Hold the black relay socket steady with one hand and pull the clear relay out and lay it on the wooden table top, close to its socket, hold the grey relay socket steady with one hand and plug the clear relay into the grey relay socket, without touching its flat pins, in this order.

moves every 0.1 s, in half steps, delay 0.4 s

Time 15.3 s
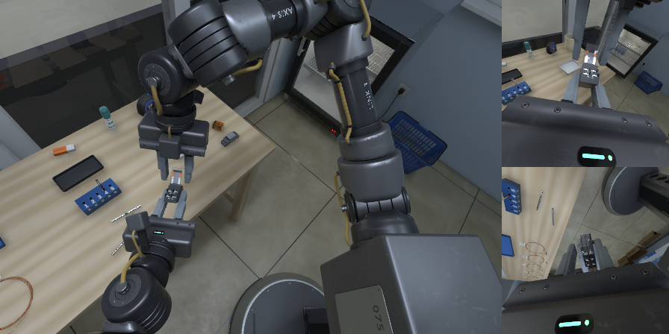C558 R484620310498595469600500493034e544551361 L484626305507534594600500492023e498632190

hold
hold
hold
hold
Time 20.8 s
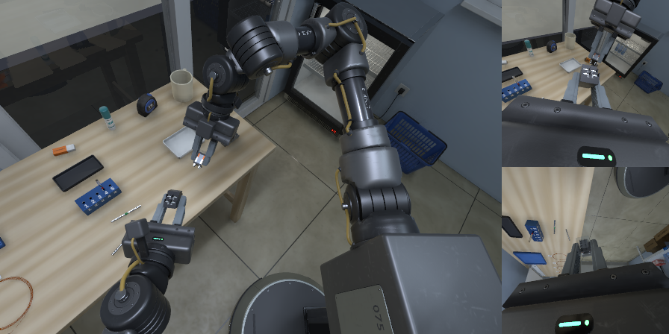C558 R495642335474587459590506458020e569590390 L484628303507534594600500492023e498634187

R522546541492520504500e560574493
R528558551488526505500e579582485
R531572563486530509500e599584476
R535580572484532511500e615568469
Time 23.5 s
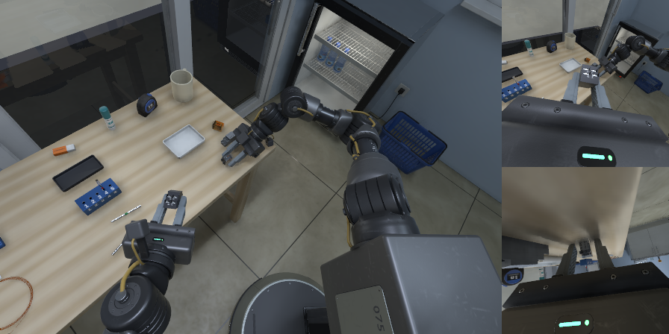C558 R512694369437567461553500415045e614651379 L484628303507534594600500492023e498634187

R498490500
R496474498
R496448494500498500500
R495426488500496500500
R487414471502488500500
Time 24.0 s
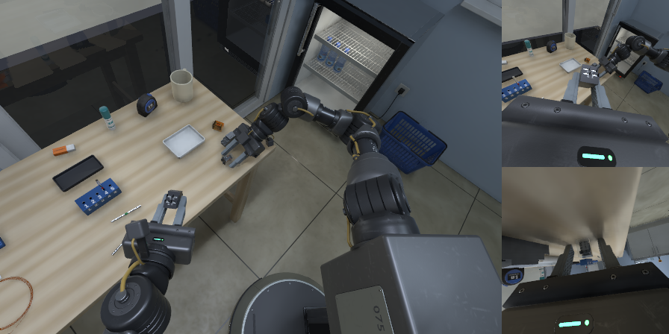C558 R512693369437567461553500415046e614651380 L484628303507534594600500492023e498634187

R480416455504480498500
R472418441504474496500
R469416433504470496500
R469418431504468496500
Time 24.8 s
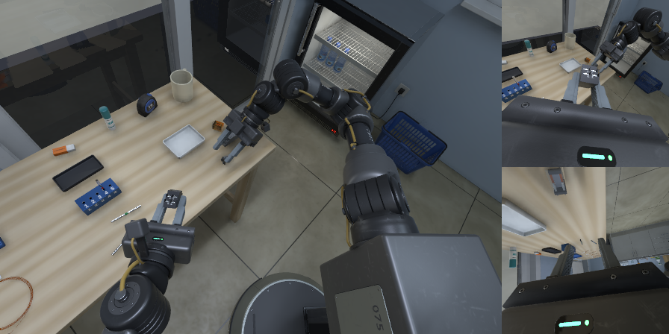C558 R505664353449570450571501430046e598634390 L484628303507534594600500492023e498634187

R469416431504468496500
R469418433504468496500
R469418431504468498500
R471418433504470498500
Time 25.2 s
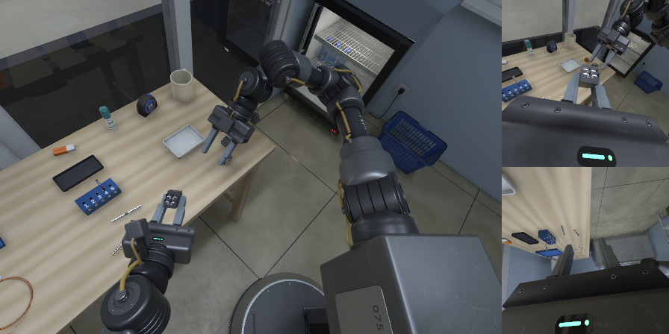C558 R499647339462573443584502446046e581617393 L484628303507534594600500492023e498634187

R471418433504470496500e419406467
R471418433504470496500e418408456
R471424433504470496500e424414451
R473434433504472498500e432424449
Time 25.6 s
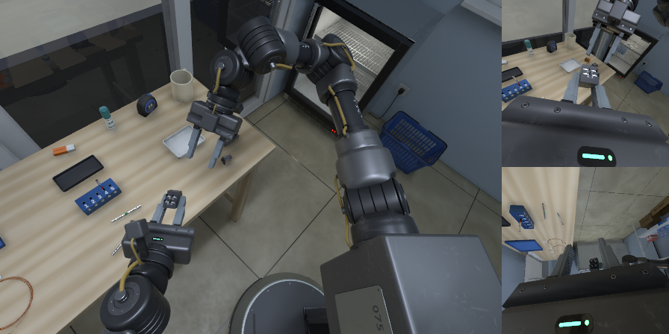C558 R492631326477576439594501466046e565596390 L484628303507534594600500492023e498634187

R477452435504478498500
R486480449502486500500
R494500464
R499508484
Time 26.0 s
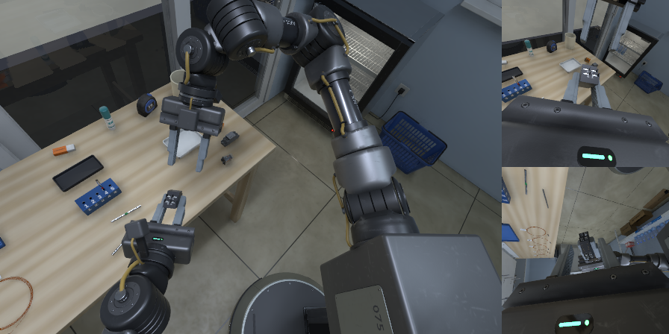C558 R487615312492578439599500486046e549578381 L484628303507534594600500492023e498634187

hold
hold
hold
R500502496
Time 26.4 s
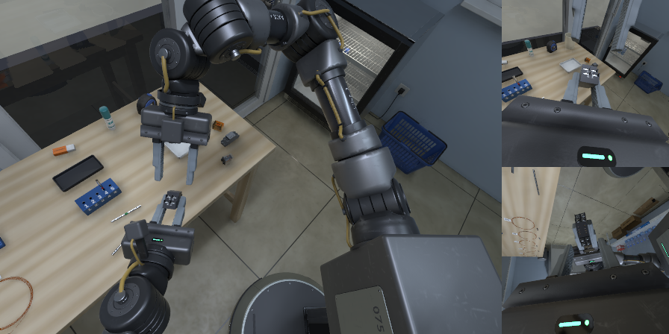C558 R485613304496579439600500492046e544574376 L484628303507534594600500492023e498634187

R498508492
R499516488
R499522482
R497526478
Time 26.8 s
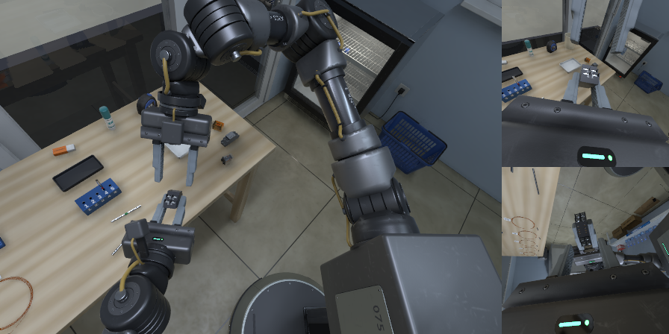C558 R485613304495579439600500492046e544574376 L484628303507534594600500492023e498634187

R497526478500500498500
R499520484
R500512490
hold
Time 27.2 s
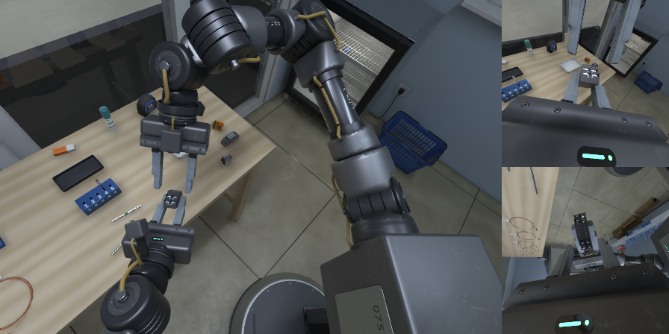C558 R484618301496579439600500492046e542576376 L484628303507534594600500492023e498634187

hold
R500500500
R500500500500500500460
R500500500500500500460
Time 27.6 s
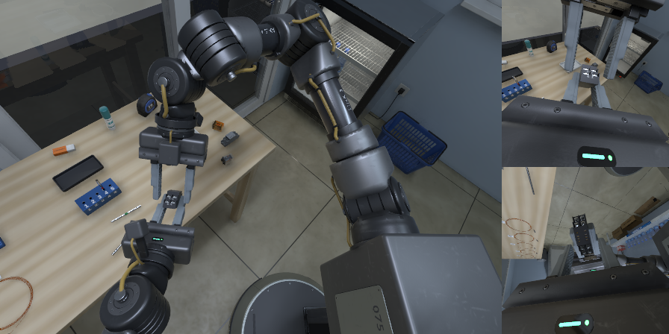C558 R484621299496579439600499492046e541577376 L484628303507534594600500492023e498634187

R500500500500500500460
R500500498500500500472
hold
hold
hold
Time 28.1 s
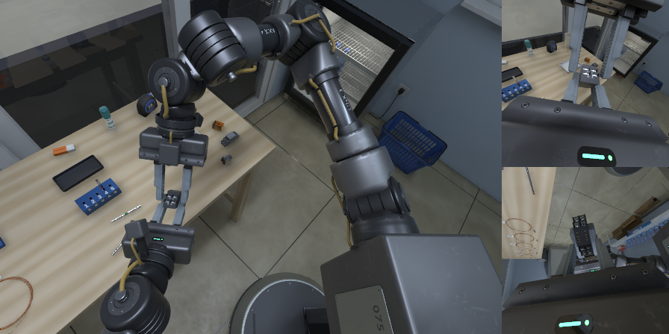C558 R484621299496579439600499492023e541577376 L484628303507534594600500492023e498634187

hold
L500498500500500500525
hold
hold
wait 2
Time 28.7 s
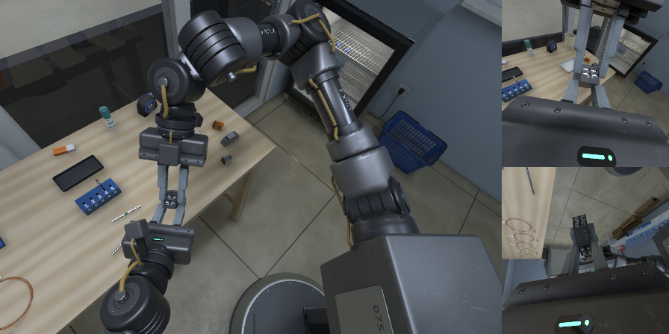C558 R484621299496579439600499492023e541577376 L484628303507534594600500492023e498634187

hold
R502502508
R503508524
R504518548502500500500
R507530572504502498500e523522521
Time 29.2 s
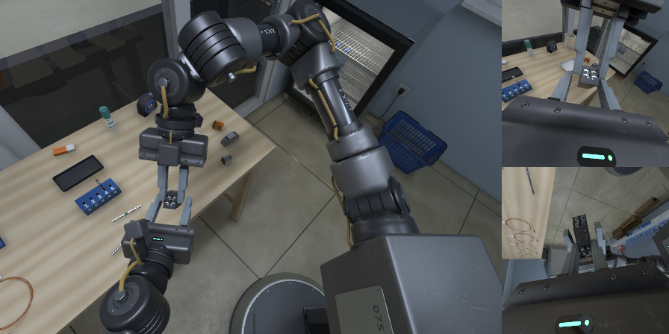C558 R484621298496579439600499492023e541577376 L484628303507534594600500492048e498633187

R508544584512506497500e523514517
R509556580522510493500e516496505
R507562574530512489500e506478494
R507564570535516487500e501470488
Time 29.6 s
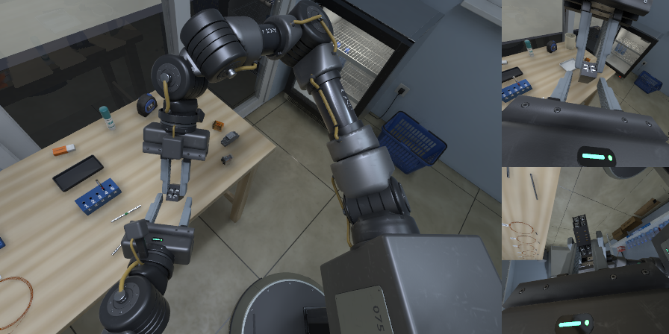C558 R484624307496580440600499492023e544579379 L484628303507534594600500492048e498633187

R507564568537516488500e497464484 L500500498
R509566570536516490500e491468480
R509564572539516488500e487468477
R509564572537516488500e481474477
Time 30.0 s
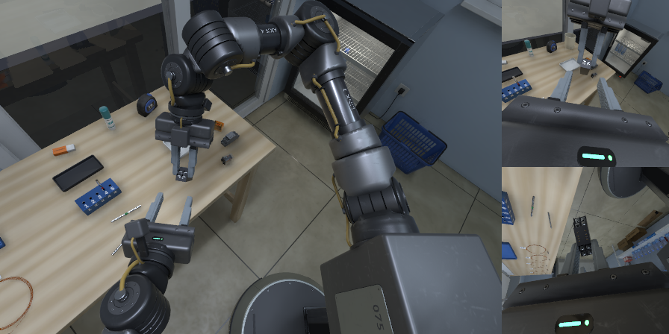C558 R486636323497589455598494483023e546577379 L484627303507534594600500492048e498633187

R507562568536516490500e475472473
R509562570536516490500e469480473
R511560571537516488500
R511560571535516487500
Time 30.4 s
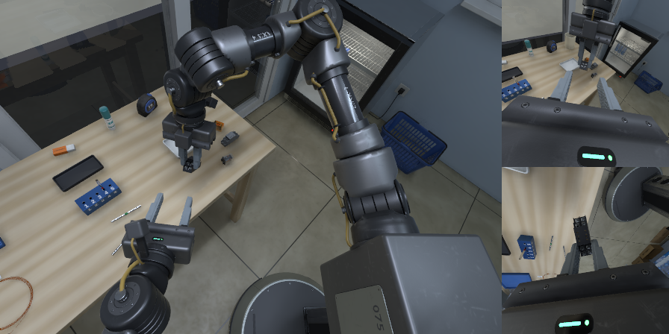C558 R488650337502598478595492471023e544571375 L484628303507534594600500492048e498634187

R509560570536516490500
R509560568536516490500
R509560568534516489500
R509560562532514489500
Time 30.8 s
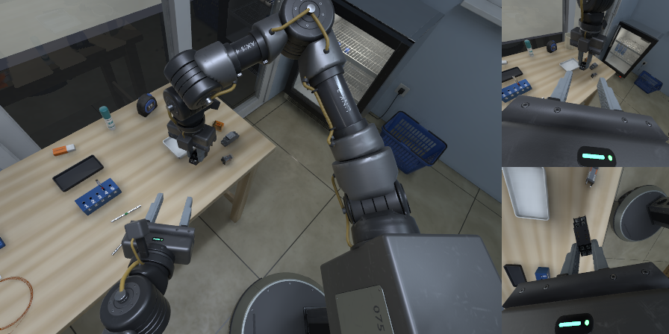C558 R489662352509600502591493458023e537569370 L484628303507534594600500492048e498634187

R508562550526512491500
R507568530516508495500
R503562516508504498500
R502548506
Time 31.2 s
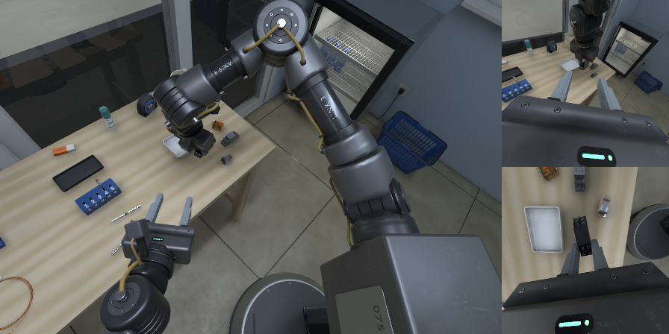C558 R491675365518595524585497447023e526574364 L484628303507534594600500492048e498634187

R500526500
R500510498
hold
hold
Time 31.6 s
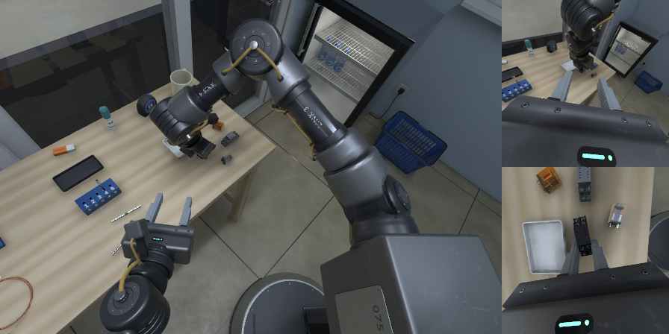C558 R492687370522593531583500444023e520581362 L484628303507534594600500492048e498634187

R502502500502500498500
R502504500
R500508498504500496500
R500510498506500496500
R500512498508500494500
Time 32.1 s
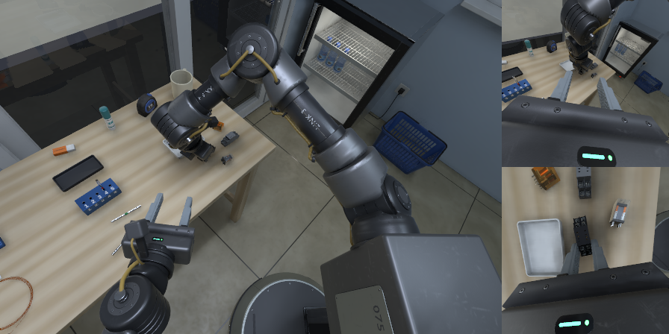C558 R492689370521593531583500444023e519582362 L484628303507534594600500492048e498634187

R500512500508500494500
R500508500506500496500
R500504500504500498523
hold
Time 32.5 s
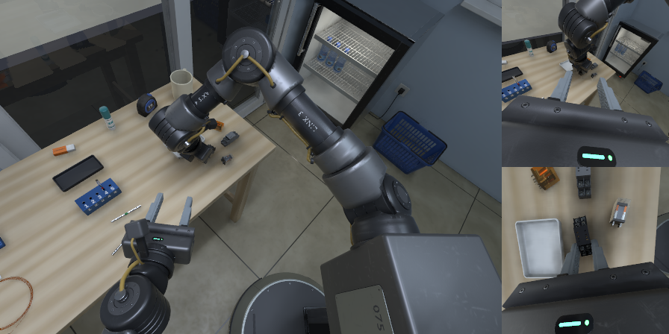C558 R492691370524591534583500444023e516584359 L484628303507534594600500492048e498634187

hold
hold
hold
hold
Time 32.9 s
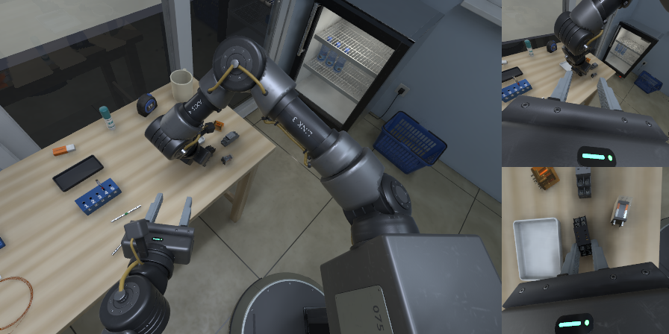C558 R492692370526589538583500444028e513585356 L484628303507534594600500492048e498634187

R502486500
R502468502
R510448508500502500500
R521440519500504500500
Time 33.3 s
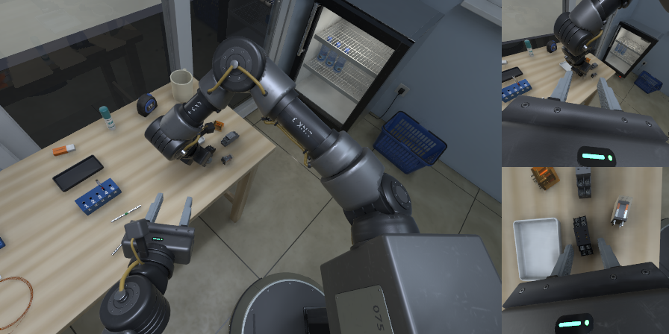C558 R492692370526589538583500444046e513585357 L484628303507534594600500492048e498634187

R540450540500510500500e543462526
R558470558502514498500e551474536
R571486569502516498500e556486544
R571492569502518498500e553484536
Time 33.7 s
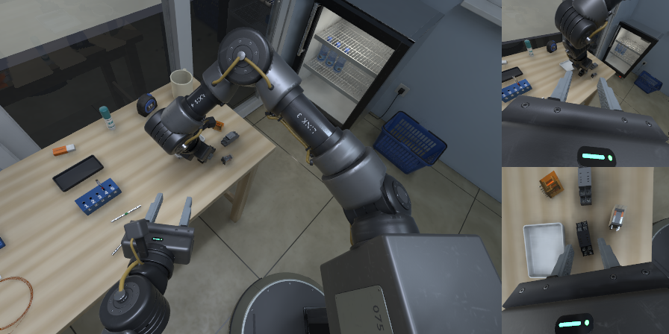C558 R494683372526589537582500443046e518579359 L484628303507534594600500492048e498634187

R556494554502514500500e539486524
R535494533502508500500
R517496517
R506498506500502498500
